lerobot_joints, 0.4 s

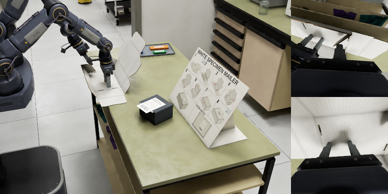R joints -24 66 -21 75 0 46 14, 561 -72 835, 0 0 -100, -2 100 0, 56. L joints -23 43 -14 116 34 -2 -20, 496 70 895, 44 -24 -87, 0 96 -27, 0. Torso joints 548. Base. Camera 286 -1653 1740, 25 81 -53, 95 -30 0
{"right_j1.pos": -24.5, "right_j2.pos": 65.8, "right_j3.pos": -21.3, "right_j4.pos": 74.6, "right_j5.pos": -0.1, "right_j6.pos": 46.1, "right_j7.pos": 13.5, "right_grip.pos": 50, "left_j1.pos": -23.1, "left_j2.pos": 42.9, "left_j3.pos": -14.0, "left_j4.pos": 115.5, "left_j5.pos": 33.6, "left_j6.pos": -2.1, "left_j7.pos": -19.9, "left_grip.pos": 0, "t1.pos": 548.1, "forward.pos": 0.0, "left.pos": 0.0, "turn_left.pos": 0.0}

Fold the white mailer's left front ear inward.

{"right_j1.pos": -23.7, "right_j2.pos": 66.8, "right_j3.pos": -20.9, "right_j4.pos": 74.7, "right_j5.pos": -0.1, "right_j6.pos": 45.1, "right_j7.pos": 12.7, "right_grip.pos": 51, "left_j1.pos": 1.6, "left_j2.pos": 34.1, "left_j3.pos": 3.4, "left_j4.pos": 121.8, "left_j5.pos": 19.0, "left_j6.pos": -5.2, "left_j7.pos": -29.6, "left_grip.pos": 0, "t1.pos": 547.1, "forward.pos": 0.0, "left.pos": 0.0, "turn_left.pos": 0.0}
